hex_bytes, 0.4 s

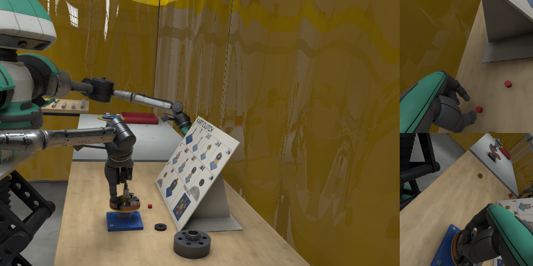R -206 393 976, 4 100 1, -26 0 97, 6, tips 15 32 125, 15 60 126, 7 45 63, -10 42 56, -22 42 51. L -1 423 1516, 0 100 0, -81 0 59, 11, tips 15 -28 124, 15 -65 125, 6 -44 74, -10 -40 66, -21 -39 60. Base. Camera 1337, 2 20 98, 100 -9 0

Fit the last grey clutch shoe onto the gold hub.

7FD802833800800800FFF800800800800800800800800800800800800800800800800800800800800800E28800800800800800800800800800800800800800800800800800800
